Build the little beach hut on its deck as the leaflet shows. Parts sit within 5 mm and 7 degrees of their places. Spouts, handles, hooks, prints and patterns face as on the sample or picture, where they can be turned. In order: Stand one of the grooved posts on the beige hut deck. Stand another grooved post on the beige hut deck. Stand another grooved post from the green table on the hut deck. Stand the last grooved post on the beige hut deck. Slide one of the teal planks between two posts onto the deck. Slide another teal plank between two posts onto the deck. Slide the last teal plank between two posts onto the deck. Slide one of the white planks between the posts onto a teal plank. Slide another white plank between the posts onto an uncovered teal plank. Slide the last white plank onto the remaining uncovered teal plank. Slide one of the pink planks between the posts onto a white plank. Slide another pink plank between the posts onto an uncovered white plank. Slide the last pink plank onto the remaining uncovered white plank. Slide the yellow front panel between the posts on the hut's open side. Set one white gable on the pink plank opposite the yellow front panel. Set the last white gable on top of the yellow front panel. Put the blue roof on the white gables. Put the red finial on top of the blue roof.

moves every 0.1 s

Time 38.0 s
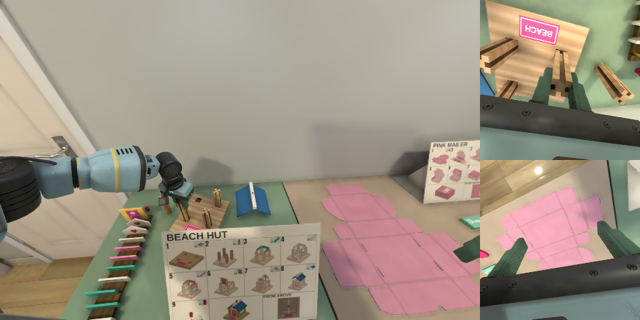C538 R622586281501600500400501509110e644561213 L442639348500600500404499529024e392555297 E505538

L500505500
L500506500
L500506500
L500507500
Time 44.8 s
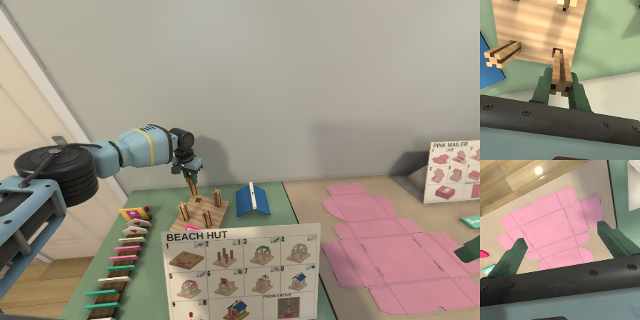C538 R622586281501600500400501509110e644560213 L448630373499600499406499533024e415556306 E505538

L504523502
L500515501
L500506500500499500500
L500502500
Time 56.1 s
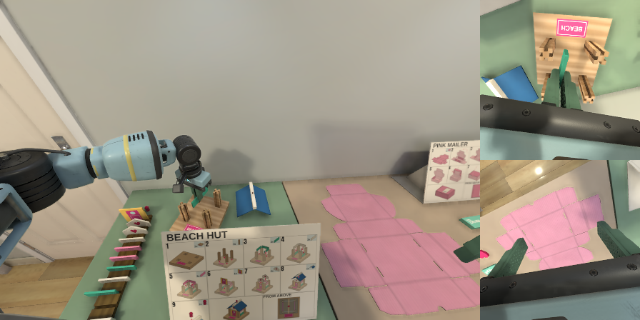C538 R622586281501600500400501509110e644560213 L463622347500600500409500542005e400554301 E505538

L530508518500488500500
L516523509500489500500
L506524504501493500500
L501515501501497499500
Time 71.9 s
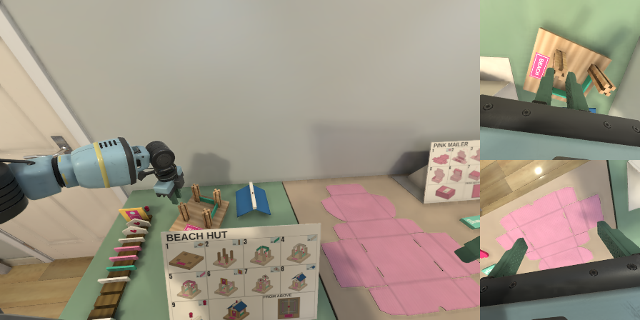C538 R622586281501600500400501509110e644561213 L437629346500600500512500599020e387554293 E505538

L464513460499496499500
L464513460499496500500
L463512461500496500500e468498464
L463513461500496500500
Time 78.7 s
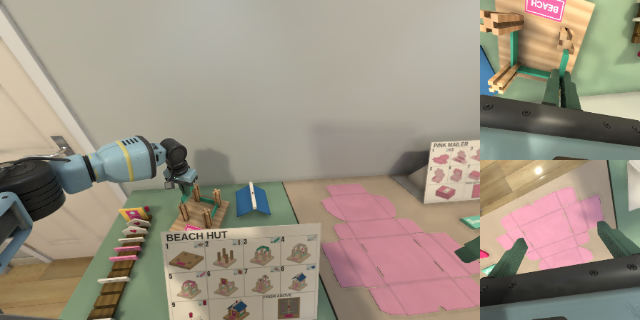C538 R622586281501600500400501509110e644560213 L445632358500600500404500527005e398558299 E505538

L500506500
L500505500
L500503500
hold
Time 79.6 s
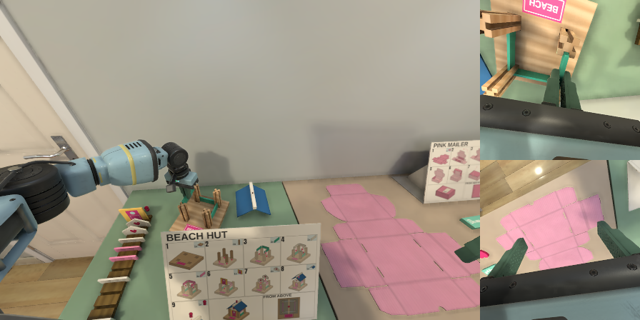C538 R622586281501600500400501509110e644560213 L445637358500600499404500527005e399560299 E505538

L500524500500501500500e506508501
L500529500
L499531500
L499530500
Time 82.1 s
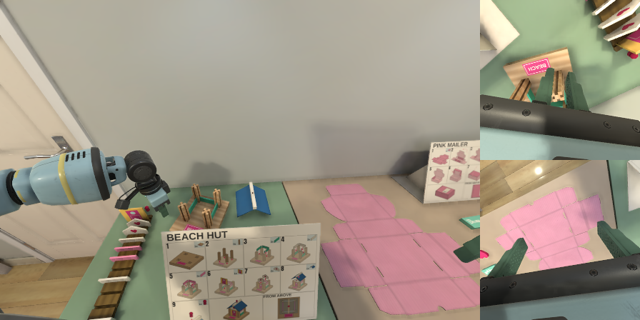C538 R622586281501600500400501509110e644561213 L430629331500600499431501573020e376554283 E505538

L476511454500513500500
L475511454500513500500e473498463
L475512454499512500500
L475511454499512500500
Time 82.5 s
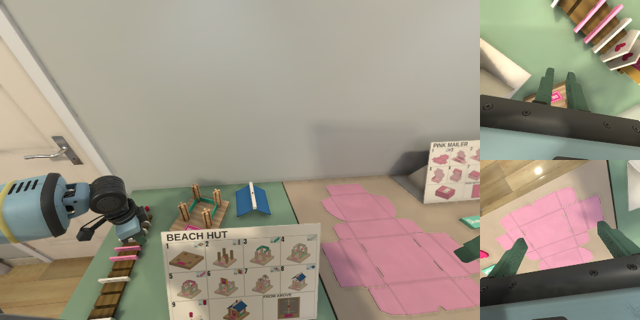C538 R622586281501600500400501509110e644561213 L419633310501600499447501585020e363554266 E505538

L475511454500513500500
L475511454500513500500
L475511454500513500500
L475511454500513500500
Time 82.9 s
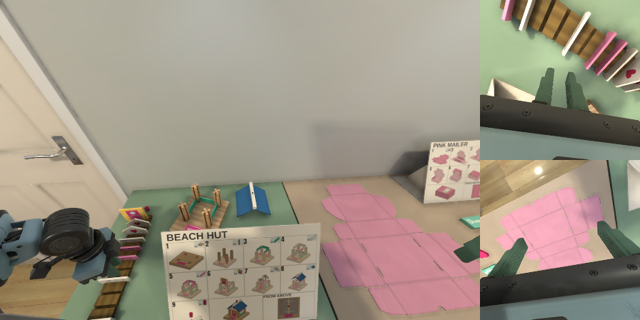C538 R622586281501600500400501509110e644561213 L408638290501600500465501594020e355554245 E505538

L475511454500513500500
L475511454500512500500
L476513456500512500500e499492452
L483521468499512501500
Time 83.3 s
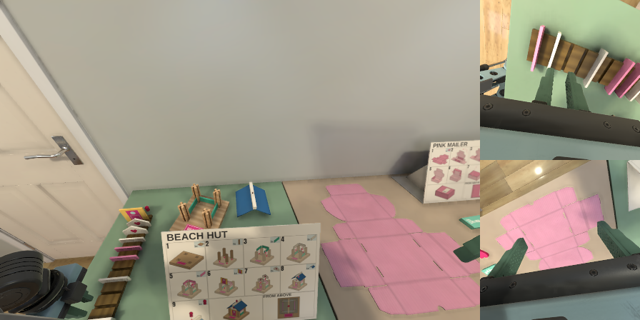C538 R622586281501600500400501509110e644561213 L397644271501600500483500599020e353550223 E505538

L491528483500511500500
L496525493500507500500
L499516499500503500500
L500507501
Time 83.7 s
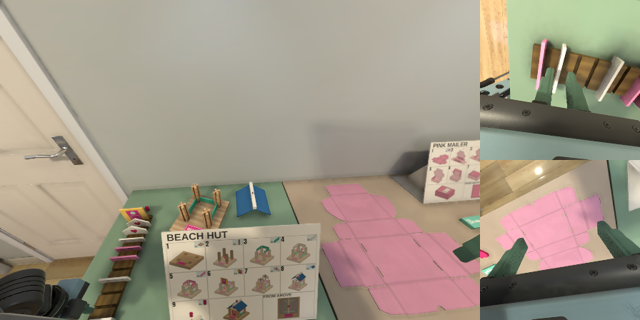C538 R622586281501600500400501509110e644561213 L396653268501600500492501600020e353551225 E505538

hold
hold
L501500500
hold
L500501500
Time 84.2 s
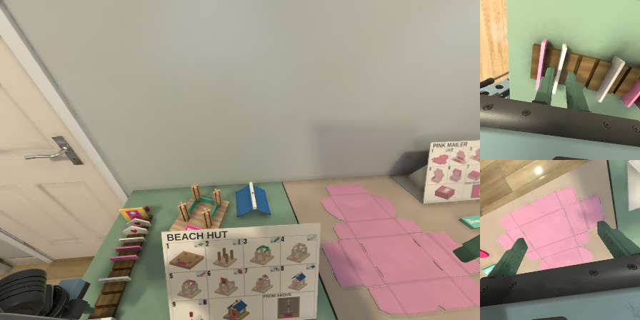C538 R622586281501600500400501509110e644561213 L396653268501600499492501600020e353551225 E505538

L500504500
L500508500
L500514500
L500518500500500501500
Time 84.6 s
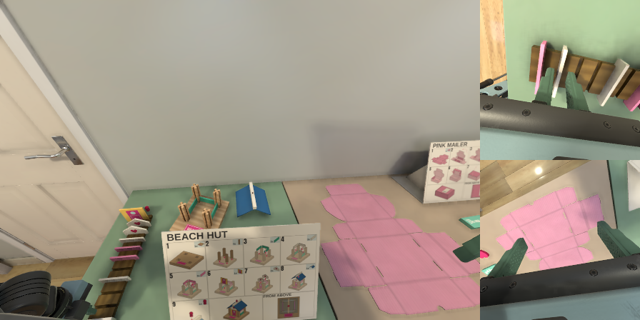C538 R622586281501600500400501509110e644561213 L396657268501600499492501600020e353552228 E505538

L500516500
L500511500
L500505500
hold
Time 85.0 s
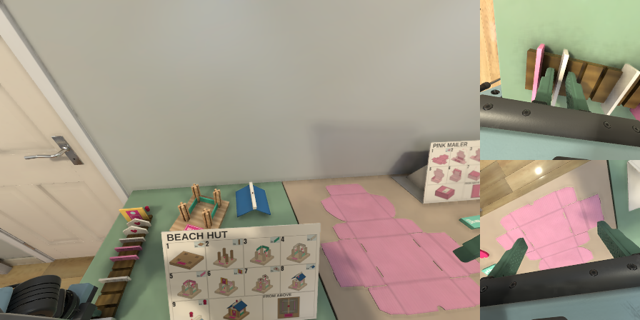C538 R622586281501600500400501509110e644561213 L396662268500600499492501600020e353554233 E505538

L500500500
L500500500500500500480
hold
hold
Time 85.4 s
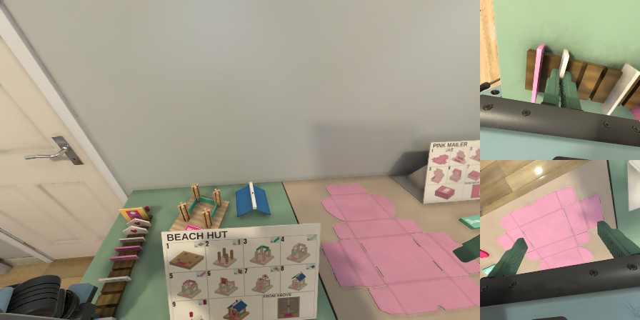C538 R622586281501600500400501509110e644561213 L396662268500600499492501600005e353554233 E505538

hold
hold
hold
L500494500
L500487500
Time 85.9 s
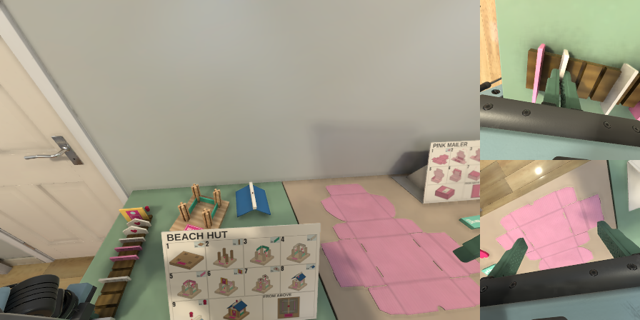C538 R622586281501600500400501509110e644561213 L396660268500600499492501600005e353553232 E505538

L500476500500497500500
L501466501500493500500
L506458507500489500500
L512455513500488499500
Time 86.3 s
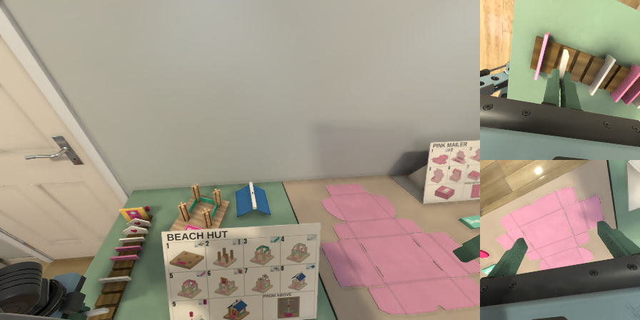C538 R622586281501600500400501509110e644561213 L398645270500600500480500598005e353549223 E505538

L519458521500488499500
L524463527499487500500
L527466530499488500500
L529467532500488500500
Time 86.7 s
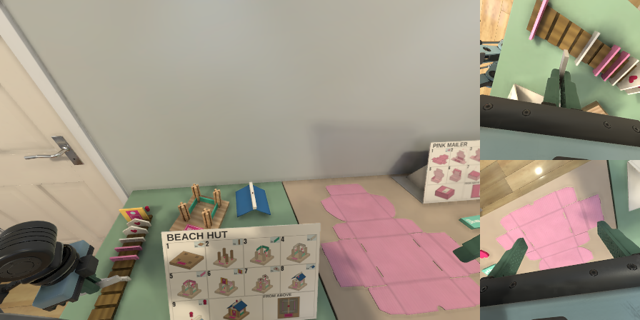C538 R622586281501600500400501509110e645560213 L408628282500600499462501593005e353550230 E505538

L530470532500488500500
L531473534500487500500
L532478536500487500500
L533484538500488499500e518497553
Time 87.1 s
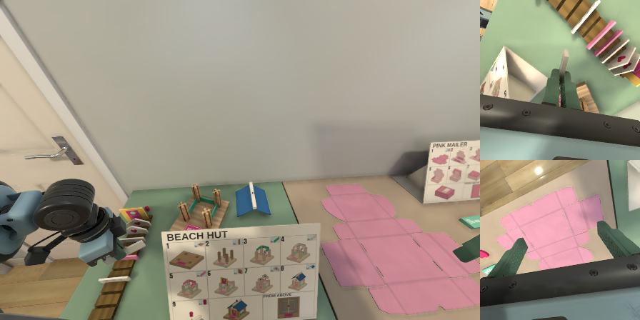C538 R622586281501600500400501509110e645560213 L422617297500600499445501584005e357552252 E505538

L534490538500488499500
L535493539501487500500
L536496540501488500500
L535499539500488500500
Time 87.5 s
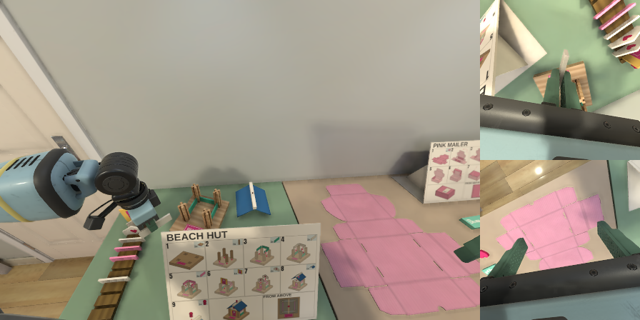C538 R622586281501600500400501509110e644560213 L437614314500600499430501572005e368551274 E505538

L535500540500488500500
L535501539501488500500e535499536
L535500539501488499500
L534500539501488499500
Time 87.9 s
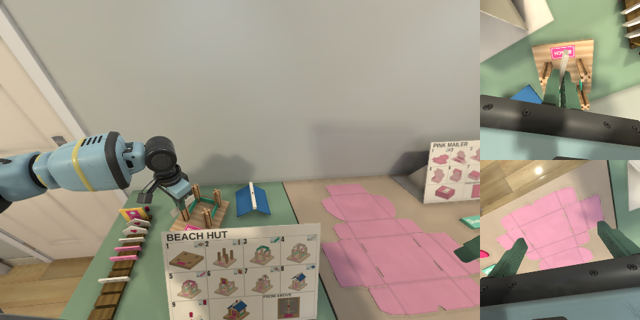C538 R622586281501600500400501509110e644560213 L453614332501600499418501557005e384551291 E505538

L534500539501489500500
L534502539501488500500
L531510536501487500500
L527520531500487500500e538508516
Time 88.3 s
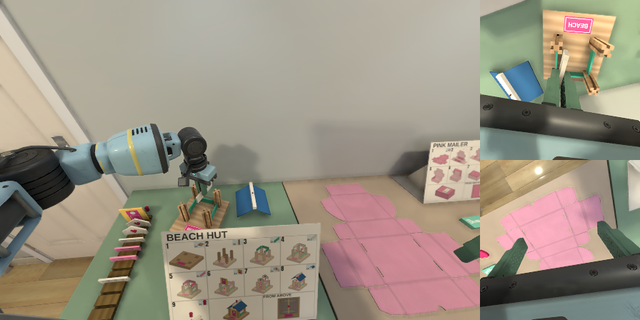C538 R622586281501600500400501509110e644560213 L467617348500600500409500541005e403553302 E505538

L515530518501488500500
L504535506501490500500
L499528501501494500500
L499517500
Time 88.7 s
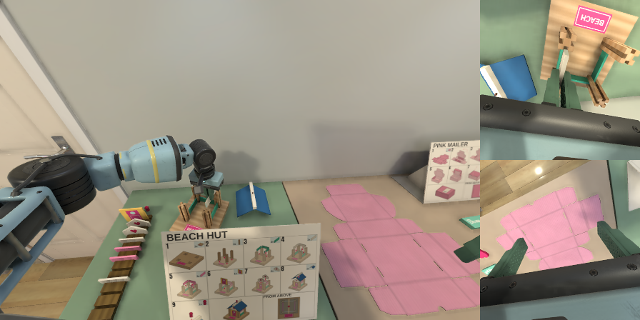C538 R622586281501600500400501509110e645560213 L470630351500600501404500529005e410559304 E505538

L499508500
hold
hold
hold
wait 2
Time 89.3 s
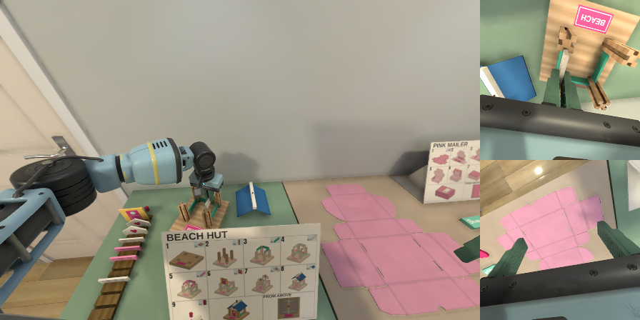C538 R622586281501600500400501509110e644560213 L470631351500600501404500529005e410560304 E505538

L500501500499499500500
L500502500498499500500
L500502500
L500503500
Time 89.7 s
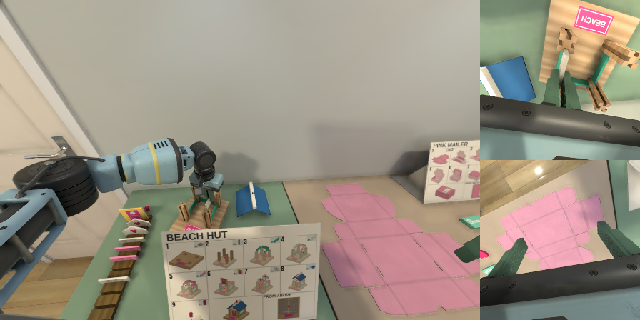C538 R622586281501600500400501509110e644560213 L470632351500600499404500528005e411561304 E505538

L500504500
L500505500
L500506500
L500505500
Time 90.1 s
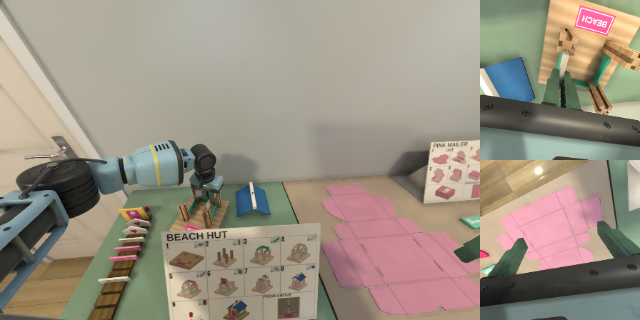C538 R622586281501600500400501509110e644560213 L470634351500600499404500528005e411562304 E505538

hold
hold
L500500500
L500504500
L500509500
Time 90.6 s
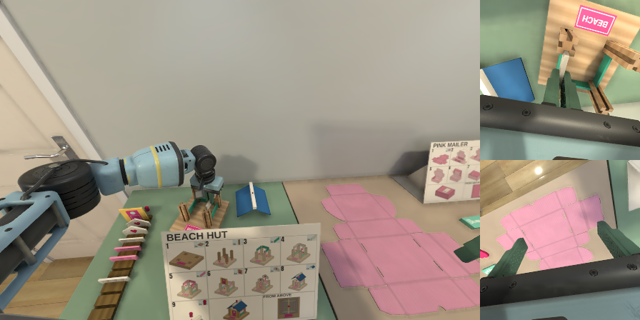C538 R622586281501600500400501509110e644560213 L470636351500600499404500529005e411563304 E505538

L500517500
L500523500
L500528500501500500500e506511499
L500526500e506509500
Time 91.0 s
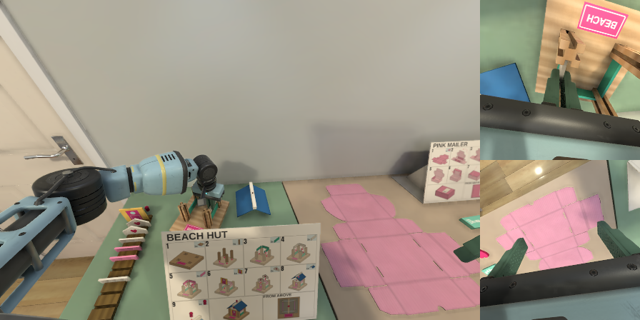C538 R622586281501600500400501509110e644561213 L470646351500600499404500529005e413567304 E505538

L499519500
L499512500500500500515
L500505500
hold
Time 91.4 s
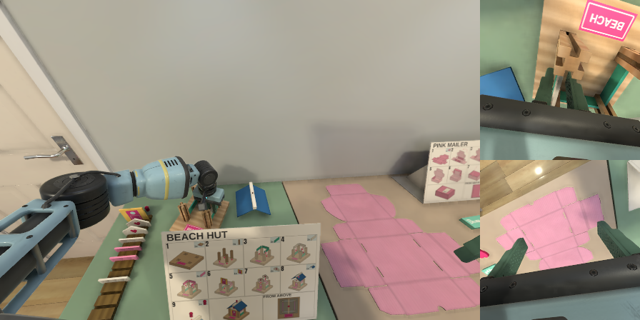C538 R622586281501600500400501509110e644560213 L470651351500600500404500529020e414570304 E505538

L500500500
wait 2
L500494500
L500486500500501500500
L500473500500504500500
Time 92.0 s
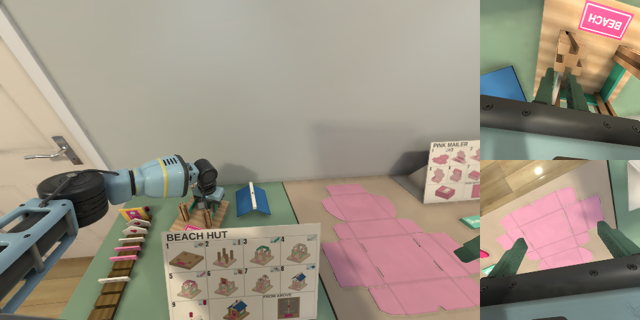C538 R622586281501600500400501509110e644560213 L470648351500600500404500529020e413568304 E505538

L498464499500508500500
L485463495500513500500
L470469489500516500500
L458482484500515500500e458485484
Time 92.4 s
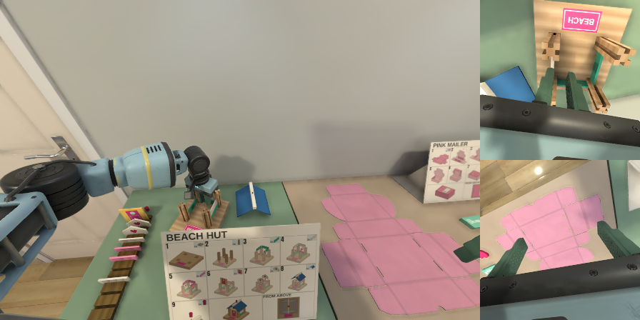C538 R622586281501600500400501509110e644561213 L463633349500600500411500546020e404561302 E505538

L451493482500514500500e456489479
L449499479500514500500e456493475
L450499477500514500500
L452499474499514501500
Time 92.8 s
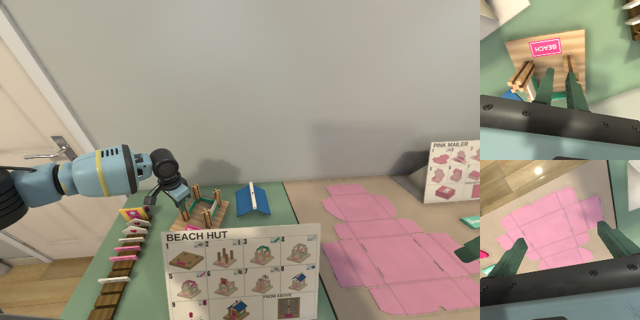C538 R622586281501600500400501509110e644561213 L441631339500600500423500564020e384557290 E505538

L454499471499514501500
L456500466500515500500
L459499464500514500500
L461499461500514500500
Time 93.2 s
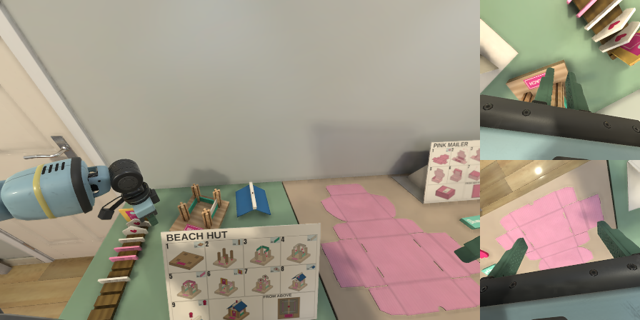C538 R622586281501600500400501509110e644561213 L422630325500600500439500579020e368555273 E505538

L464499459499514500500
L465500458499514500500
L465500458500514500500
L465501458500514500500
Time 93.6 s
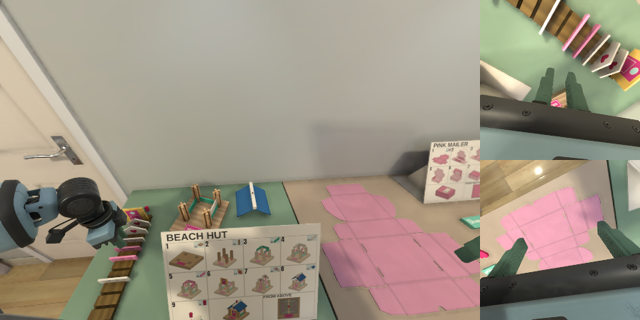C538 R622586281501600500400501509110e644561213 L406630307501600500458500591020e357553251 E505538

L466506460500515501500
L474523469500516501500
L483538479500516500500
L491544490499514500500
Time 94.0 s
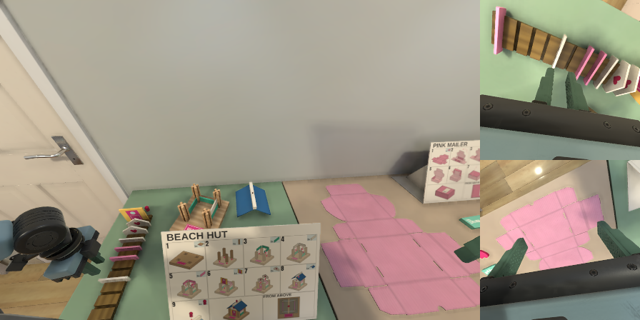C538 R622586281501600500400501509110e644561213 L395639293501600500480500598020e353552236 E505538

L497541498500511500500
L500530501500508500500
L500517500
L500508500500501500500
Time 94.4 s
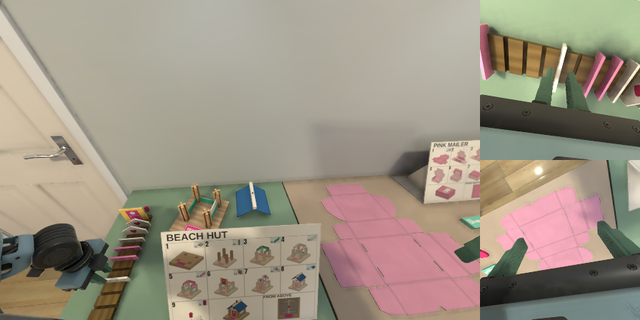C538 R622586281501600500400501509110e644560213 L394652292501600500492500600020e354555241 E505538

hold
L500500500
hold
L500500500
L500503500
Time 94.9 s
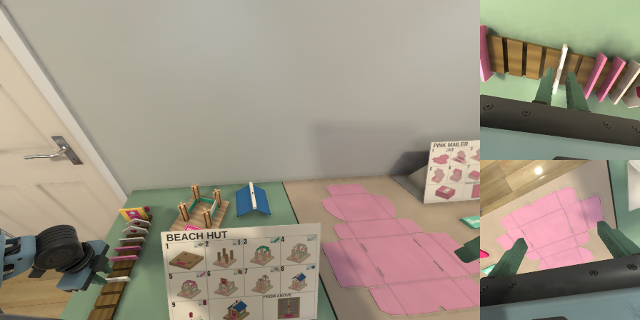C538 R622586281501600500400501509110e644560213 L394653292501600500493500600020e354555241 E505538

L500508501
L500515501
L500518500500499501500
L500516500e503504511
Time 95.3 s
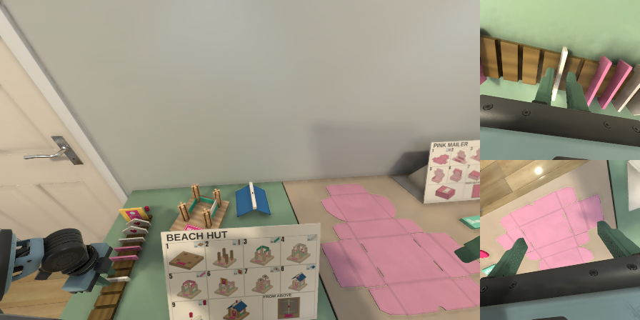C538 R622586281501600500400501509110e644560213 L394659292500600500492500600020e355557244 E505538

L500510500500500500500e502501508
L500504501
hold
hold
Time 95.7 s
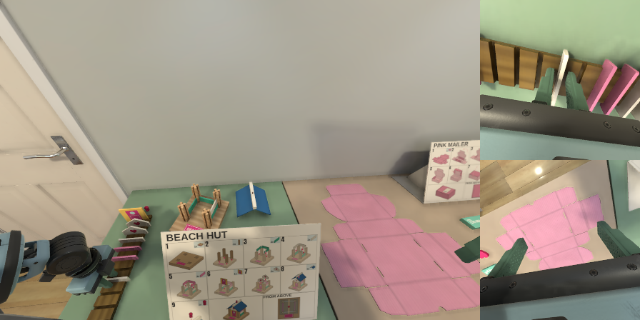C538 R622586281501600500400501509110e644560213 L394662292500600500492500600020e356557247 E505538

L500500500500500500480
hold
hold
hold
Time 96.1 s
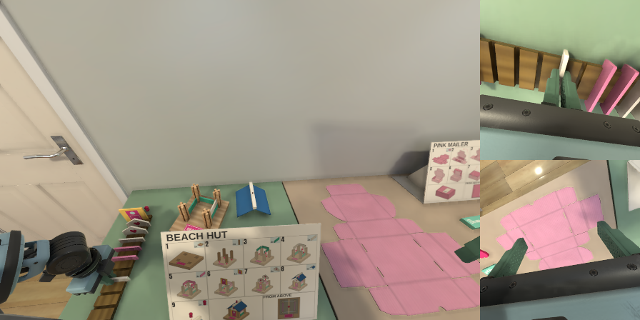C538 R622586281501600500400501509110e644560213 L394662292500600500492500600005e356557247 E505538

hold
hold
L500494500
L500486500
L500474500500501500500
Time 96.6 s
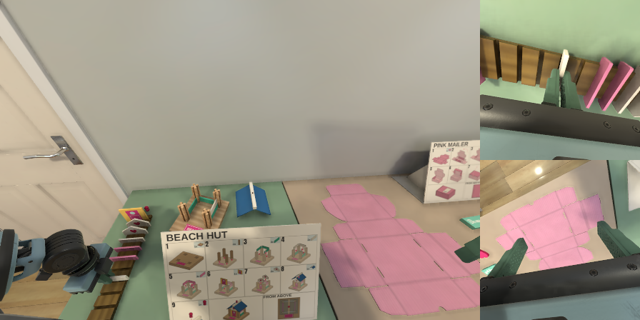C538 R622586281501600500400501509110e644560213 L394657292500600500492500600005e355556245 E505538

L501463500500503500500
L504455504500504500500
L509453510500505500500
L519463522499505500500
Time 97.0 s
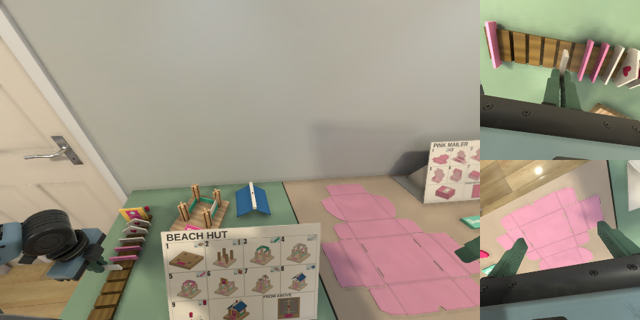C538 R622586281501600500400501509110e644560213 L397638295500600500499500600005e354552238 E505538

L528475534499505500500
L534485541500505500500
L535490542500504500500e517503550
L535492541500504500500e521501550
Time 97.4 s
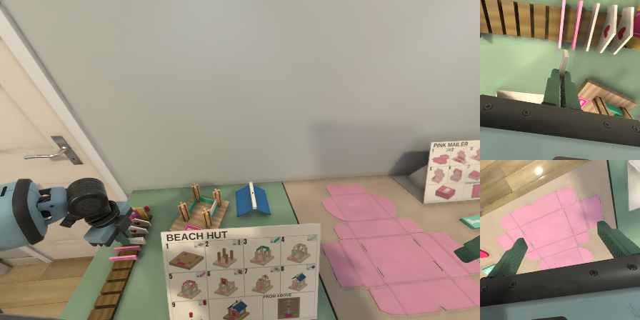C538 R622586281501600500400501509110e644561213 L411632313500600499506501600005e359554257 E505538

L535491541501505500500e524500547
L535492541500505500500e527501545
L535491542500504500500e530499543
L535492541500504500500e532499540
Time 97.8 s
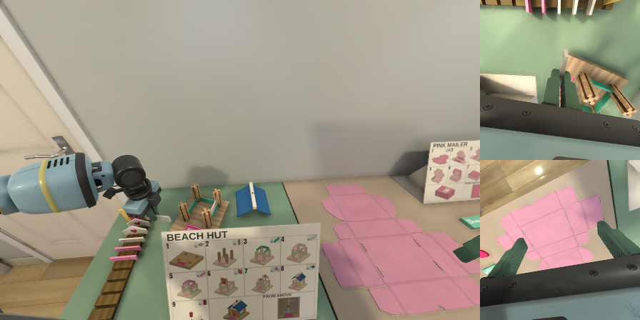C538 R622586281501600500400501509110e644560213 L427628331500600499513501599005e371554278 E505538

L535492541501505500500e534499537
L535491541501505500500
L534491541501504500500
L535491542500504500500
